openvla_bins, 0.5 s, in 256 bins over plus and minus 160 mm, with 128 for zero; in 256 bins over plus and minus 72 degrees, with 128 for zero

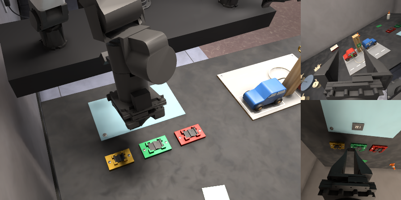R -34 49 552, 14 85 50, 90 -32 28, 21. L 393 -279 683, 8 91 -42, -98 14 14, 75. Camera 522, 6 -63 -77

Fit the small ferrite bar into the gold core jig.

107 166 107 134 129 131 67 128 128 128 128 128 128 255
